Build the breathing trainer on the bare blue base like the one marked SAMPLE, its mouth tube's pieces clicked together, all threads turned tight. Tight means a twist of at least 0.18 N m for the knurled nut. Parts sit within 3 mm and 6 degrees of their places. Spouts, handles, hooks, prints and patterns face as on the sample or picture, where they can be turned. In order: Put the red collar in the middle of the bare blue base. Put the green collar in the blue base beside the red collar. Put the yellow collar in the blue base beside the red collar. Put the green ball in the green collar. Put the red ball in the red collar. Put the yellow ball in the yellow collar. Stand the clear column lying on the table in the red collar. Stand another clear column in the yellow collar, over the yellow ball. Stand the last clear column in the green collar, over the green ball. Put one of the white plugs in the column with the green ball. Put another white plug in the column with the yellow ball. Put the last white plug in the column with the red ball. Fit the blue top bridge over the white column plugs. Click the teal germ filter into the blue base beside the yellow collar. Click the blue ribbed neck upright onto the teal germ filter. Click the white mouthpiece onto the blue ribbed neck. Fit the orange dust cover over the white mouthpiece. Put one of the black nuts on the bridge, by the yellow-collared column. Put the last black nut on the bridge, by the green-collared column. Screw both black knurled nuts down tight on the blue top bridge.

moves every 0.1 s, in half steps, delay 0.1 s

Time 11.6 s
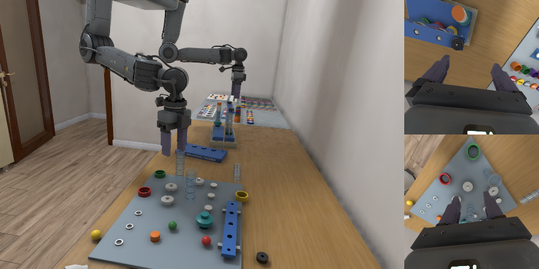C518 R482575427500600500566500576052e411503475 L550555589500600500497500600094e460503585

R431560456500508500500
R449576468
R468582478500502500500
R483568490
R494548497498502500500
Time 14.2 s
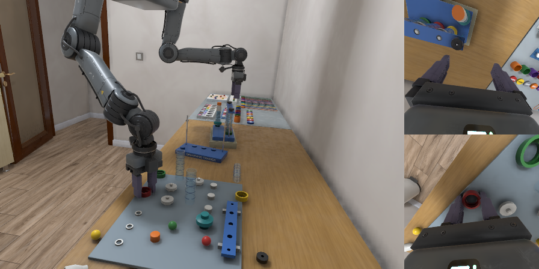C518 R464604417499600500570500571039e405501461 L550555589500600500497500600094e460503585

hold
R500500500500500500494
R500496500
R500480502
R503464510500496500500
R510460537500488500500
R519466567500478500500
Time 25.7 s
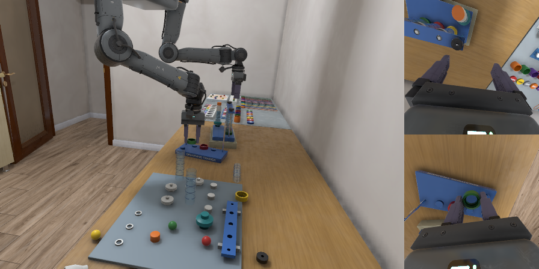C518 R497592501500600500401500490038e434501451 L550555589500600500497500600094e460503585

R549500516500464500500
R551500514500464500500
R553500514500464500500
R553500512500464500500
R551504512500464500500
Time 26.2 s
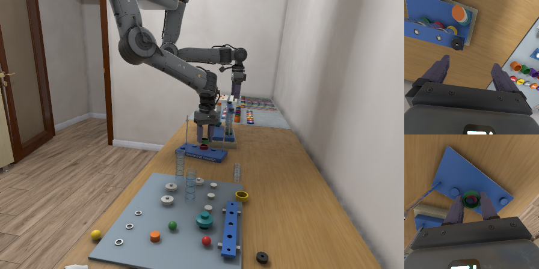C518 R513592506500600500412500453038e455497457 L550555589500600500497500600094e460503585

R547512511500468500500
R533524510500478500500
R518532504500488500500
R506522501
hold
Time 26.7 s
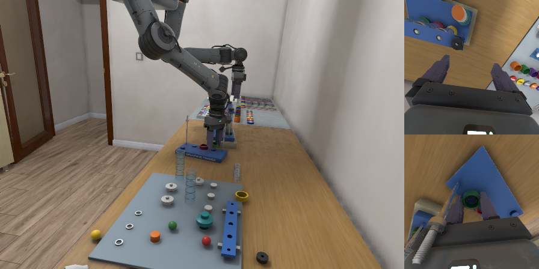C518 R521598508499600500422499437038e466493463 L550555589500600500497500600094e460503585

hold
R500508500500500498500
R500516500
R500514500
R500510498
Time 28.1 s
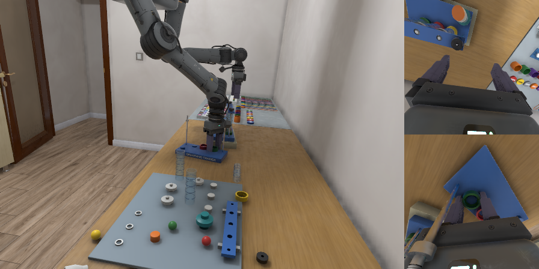C518 R521601507500600500422500437038e466493465 L550555589500600500497500600094e460503585

hold
hold
hold
R500490500
R500474500
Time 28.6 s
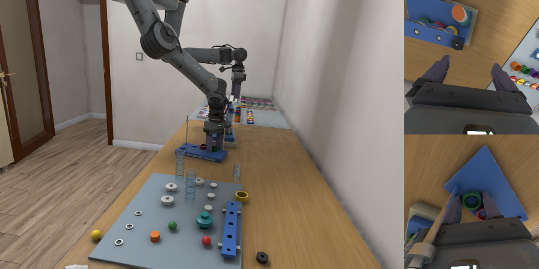C518 R521601507500600500422500437047e466493465 L550555589500600500497500600094e460503585

R498452500
R498430500
R500414500
R502406500
R500406500
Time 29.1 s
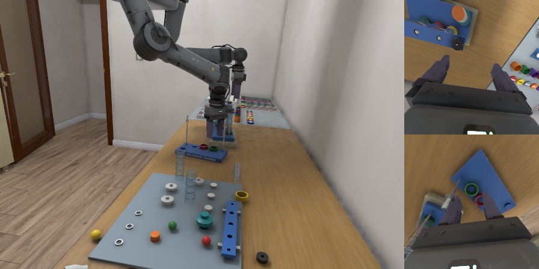C518 R520583508501600500422501437047e462494459 L550555589500600500497500600094e460503585

R500410500
R502424504e482514554
R504444504500500500500e454524589
R498472502500500502500e450522585
R492492497
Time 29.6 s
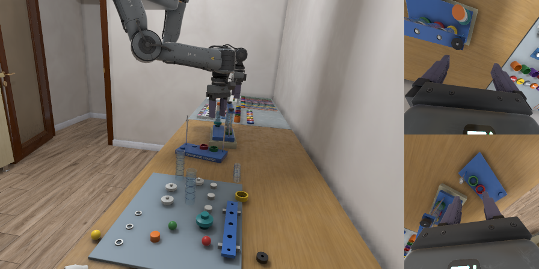C518 R521563508501600501422501437047e452500474 L550555589500600500497500600094e460503585

hold
hold
hold
hold
B500499501
B504492510
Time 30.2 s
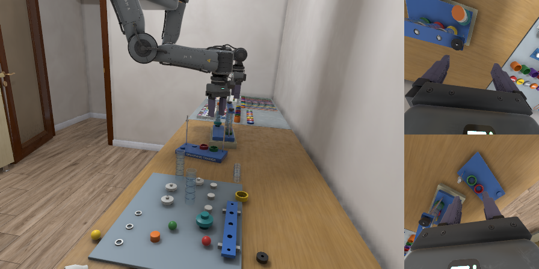C518 R520563507500600500422500437047e452500475 L550555589500600500497500600094e459503585

B512480527
B520468544
B526459555
B527457558
B525461554
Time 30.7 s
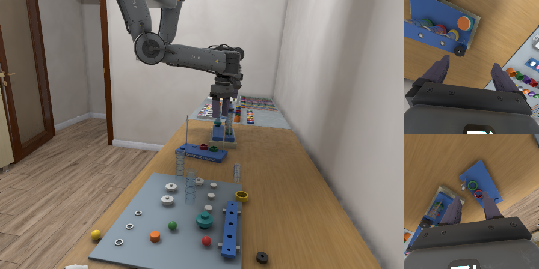C518 R526563502500600500432500427047e465500457 L544555587500600500483500599094e454503566

B519470541
B510483524
hold
hold
hold
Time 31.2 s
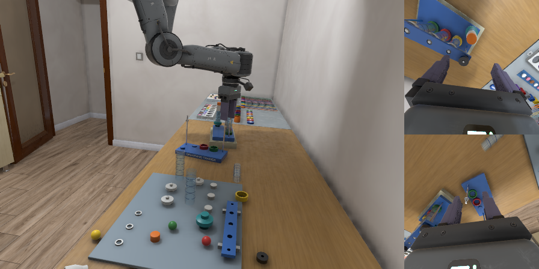C518 R531563498500600500440500420047e472500450 L539555584500600500473500596094e453503558

hold
hold
hold
R501504490500508500505
R502508480500518500500e479508488
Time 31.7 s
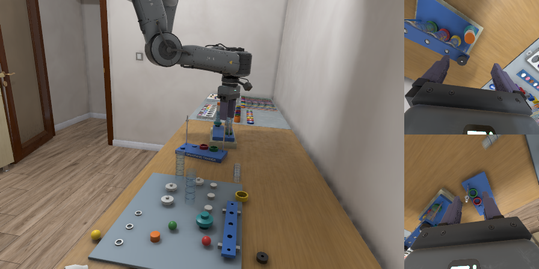C518 R531563498500600500439501421047e472500449 L539555585500600500473500596094e453503558

R501510472500524500500e470510484
R502512468500528500500e472508479
R504512462500532500500
R505514458500534500500
R505516458500536500500
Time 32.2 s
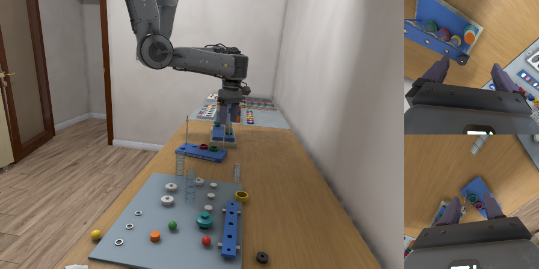C518 R532566489500600500421500439052e465502444 L539555585500600500473500596094e453503558

R505516458500538500500
R505514458500536498500
R505514458500536498500
R503516456500536500500
R503516458500536500500
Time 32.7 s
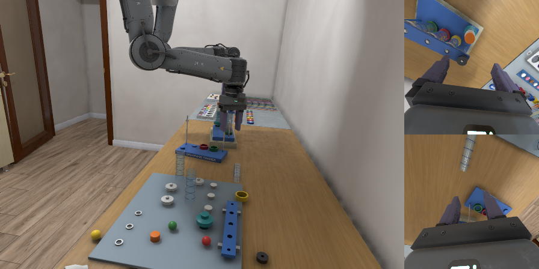C518 R533570478501600500405501467052e462503438 L539555585500600500473500596094e453503558

R505516458500536500500
R505514458500536500500
R503514458500536500500
R503516458500536500500
R505516458500536500500
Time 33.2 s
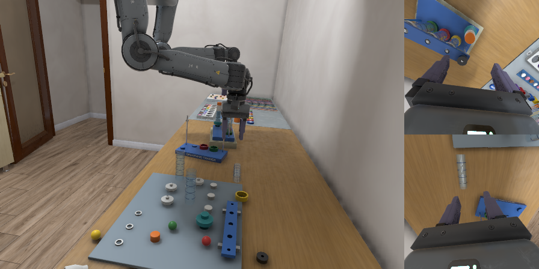C518 R534574467500600500400500502052e458503433 L539555585500600500473500596094e453503558

R505514458500536500500
R503514458500536500500
R503516458500536500500
R505516458500536500500
R505514458500536500500
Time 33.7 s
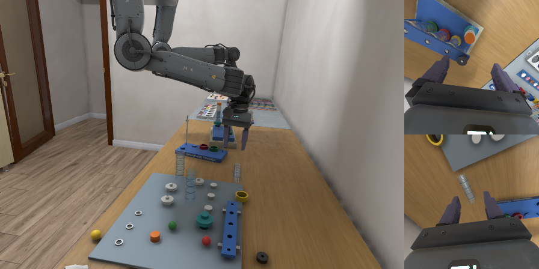C518 R535579455500600500407500537052e455503430 L539555585500600500473500596094e453503558

R505514458498536500500
R505516458498536500500
R505516458500536500500
R503514458500536500500
R503514458500536500500
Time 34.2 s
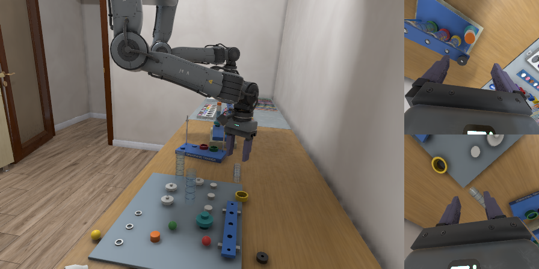C518 R536583443500600500426500567052e454503429 L539555585500600500473500596094e453503558

R503516458500536500500
R505516458500536500500
R505514458500536500500
R505514458498536500500
R505514458498536500500
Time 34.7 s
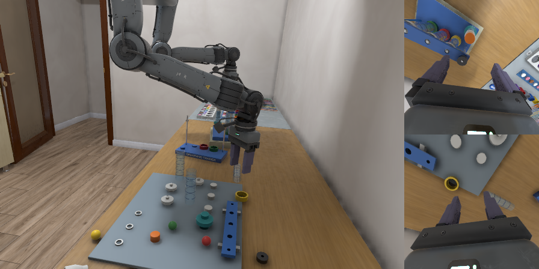C518 R537587431499600501453499588052e454503428 L539555585500600500473500596094e453503558

R505514458500536498500
R505516460500536498500
R504522462500532500500
R504530468500526500500
R502536480500516500500
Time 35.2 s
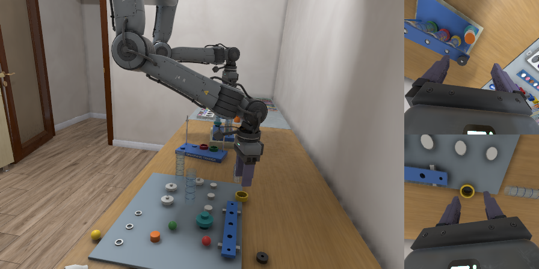C518 R539592420500600500486500599052e457503428 L539555585500600500473500596094e453503558

R499538492498506500500
R500522500
R500506500500500500500
R500500500
hold
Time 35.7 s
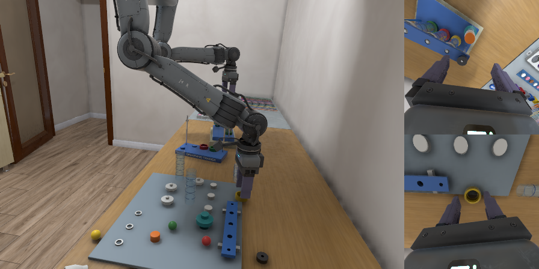C518 R539599417500600500493500600052e460502427 L539555585500600500473500596094e453503558

hold
hold
hold
R500500502
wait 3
R502512502
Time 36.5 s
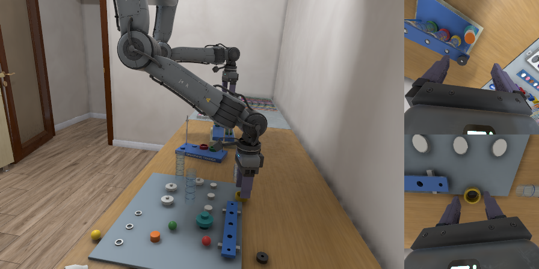C518 R539599418500600500493500600052e460502427 L539555585500600500473500596094e453503558

R502522504
R500524504
R498520500
R500512500
hold
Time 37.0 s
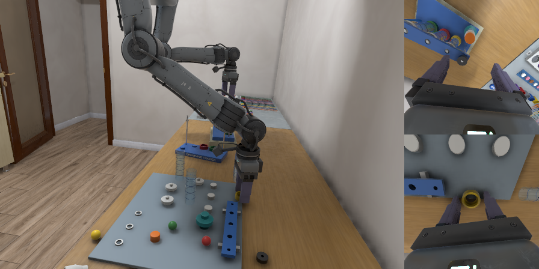C518 R539604418500600500493500600052e463501427 L539555585500600500473500596094e453503558

R500500500
hold
hold
hold
R500500500500500500494
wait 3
R500500500500500500494
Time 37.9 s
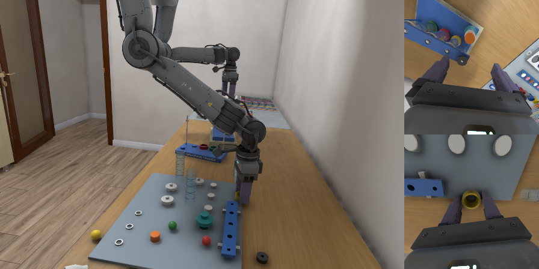C518 R539605418500600500493500600046e463501427 L539555585500600500473500596094e453503558

hold
R500500500500500500494
hold
hold
hold
R500490502500500500494
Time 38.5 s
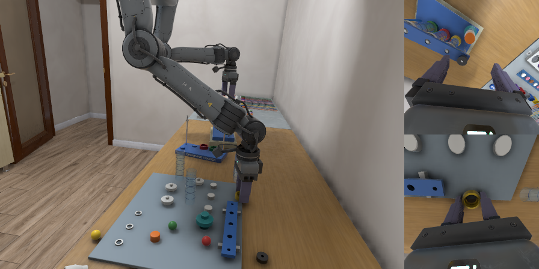C518 R539605418500600500493500600039e463501427 L539555585500600500473500596094e453503558

R500470504
R491462523500502500500
R478468554
R467480581500504500500
R461490594500506500500
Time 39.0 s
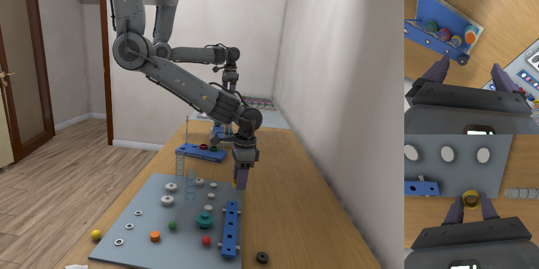C518 R534597429500600500495500600039e453503431 L539555585500600500473500596094e453503558

R461496596500506500500
R461498596500504500500
R461498598500504500500
R461498598500506500500
R463498596
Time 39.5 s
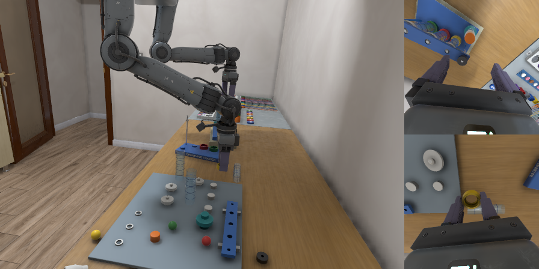C518 R525596454500600500500500600039e444504436 L539555585500600500473500596094e453503558

R463498596502504500500
R461498596502506500500
R461498598500506500500
R461498596500504500500
R461498596500504500500
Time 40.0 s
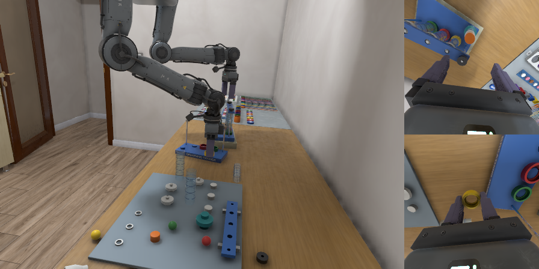C518 R513595483500600500505500600039e441504441 L539555585500600500473500596094e453503558

R461498598500506500500
R463498596500506500500
R463496594502504500500
R464498590502504500500
R472506571500504502500
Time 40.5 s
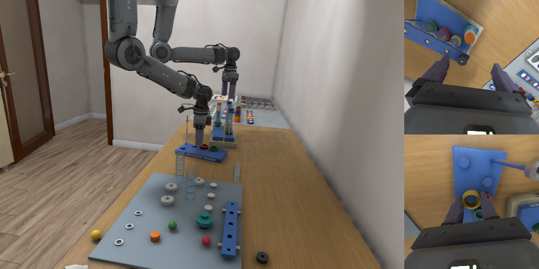C518 R502594510500600500510500600039e444503451 L539555585500600500473500596094e453503558

R483518544
R494520519
R497510506
hold
hold
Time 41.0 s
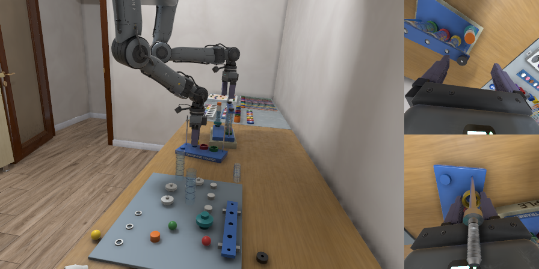C518 R500598516500600500511500599039e446502457 L539555585500600500473500596094e453503558

hold
R498508500500500498500
R498514498
R498514498
R500510498
R502510500
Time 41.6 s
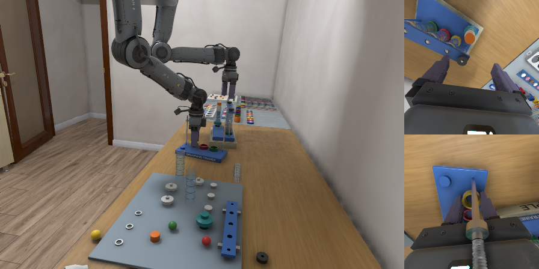C518 R499600516500600500511500599039e446502457 L539555585500600500473500596094e453503558

R500510500
hold
hold
R498502498500500500510
R498502498500500500508
hold
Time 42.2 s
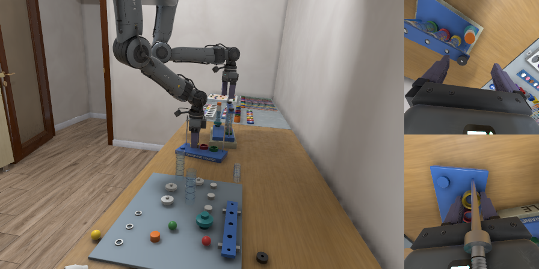C518 R499601516501600500511500599039e447502458 L539555585500600500473500596094e453503558

hold
R502496502
R502480502
R500458498
R499432490
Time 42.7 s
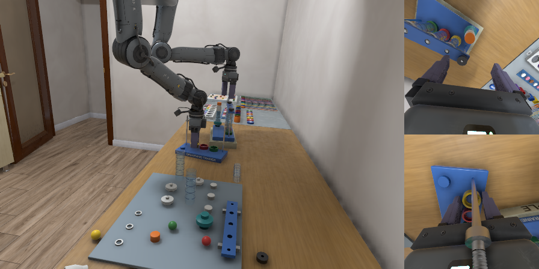C518 R499598516501600500511500599047e445502456 L539555585500600500473500596094e453503558

R498416480500500500494
R496414461
R495420441500498502493
R495438421
R495458407498498500500
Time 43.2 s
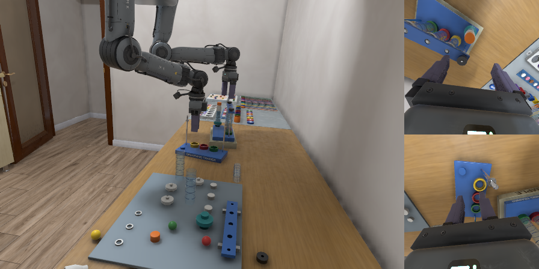C518 R499578507500600501510499599034e441504442 L539555585500600500473500596094e453503558

R491478398498496500500
R492492394
R494498395500498500500
R494500395500498500500
R494500395500496500500
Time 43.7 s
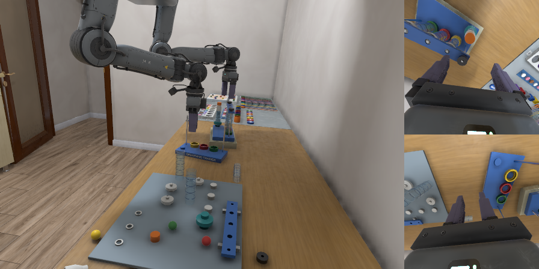C518 R497572477500600501508499600034e423499426 L539555585500600500473500596094e453503558

R494500395
R494500395498498500500
R494502395498498500500
R496500395498498500500
R494500395498498500500
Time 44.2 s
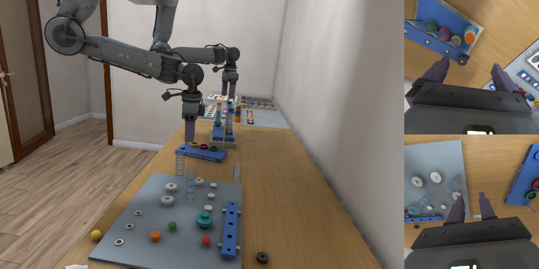C518 R495572447500600501505499600034e407494438 L539555585500600500473500596094e453503558

R494500393498498500500
R494500393500498500500
R494500393500496500500
R494500395
R494500393498498500500
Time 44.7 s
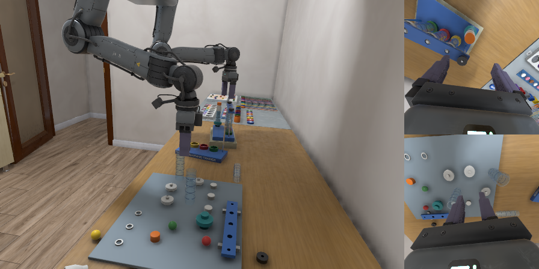C518 R493572418500600501501499600034e416496458 L539555585500600500473500596094e453503558

R494502393498498500500
R494510397498498500500
R493520399498498500500
R495540407e543520440
R497560421500498502500
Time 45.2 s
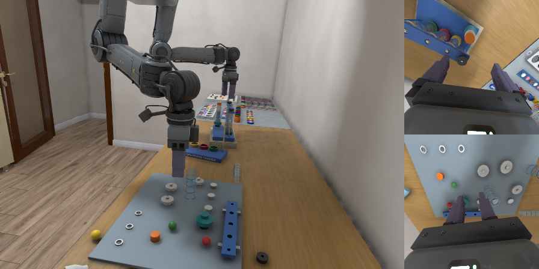C518 R491575392501600500499500600034e431501456 L539555585500600500473500596094e453503558

R496576443
R498582466
R498568486
R499546494
R500524500
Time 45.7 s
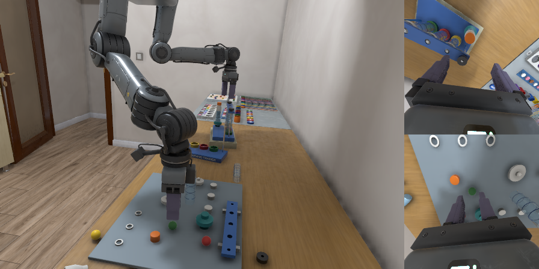C518 R490595378499600501498499600034e436503438 L539555585500600500473500596094e453503558

hold
R500500500
hold
R500502500
R500512504
R499524506
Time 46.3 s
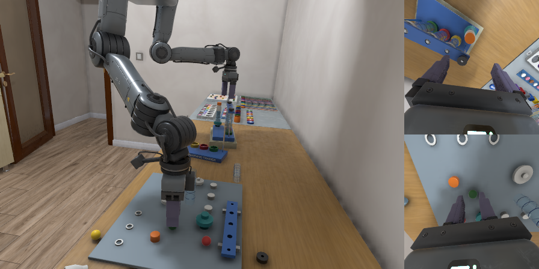C518 R490598378500600500499500600034e436503437 L539555585500600500473500596094e453503558

R500526504
R500524502
R498514500498500500500
hold
hold
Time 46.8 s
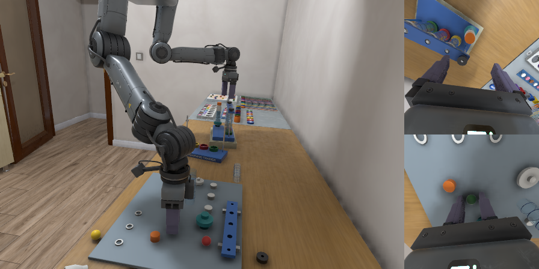C518 R490603379500600500499500600034e436503435 L539555585500600500473500596094e453503558

R502500500
R502500500500500500496
R500500500
hold
hold
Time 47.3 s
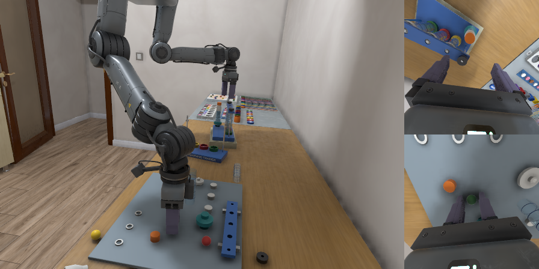C518 R490603379500600499499500600034e436503435 L539555585500600500473500596094e453503558

hold
R500500500500500500496
hold
R500500500500500500496
hold
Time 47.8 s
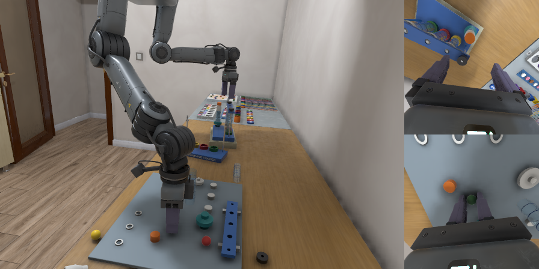C518 R490603379500600499499501600022e436503435 L539555585500600500473500596094e453503558

R500500500500500500496
hold
hold
R500496500
R500480500500500500496
R500458502
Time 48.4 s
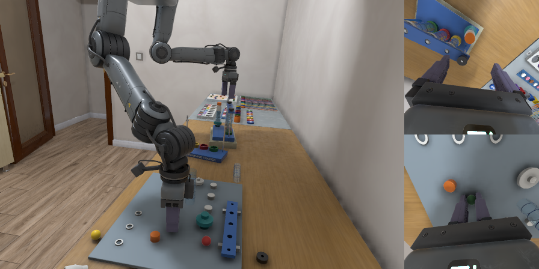C518 R490602379500600500499500600020e436503435 L539555585500600500473500596094e453503558

R502430502502498500500
R501408506502496500500
R502398514500494500500
R505404527500488500500
R511434548500478500500
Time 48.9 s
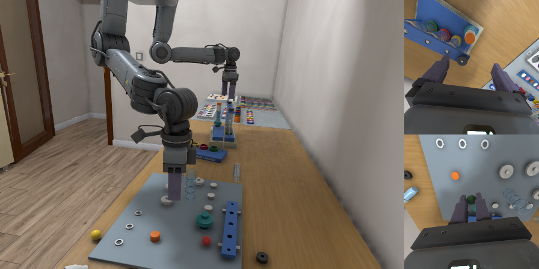C518 R490577382500600500493501600020e434503448 L539555585500600500473500596094e453503558

R517468566500468500500
R518490574502462500500
R518498574502462500500
R520502575500462500500
R520502575500462500500
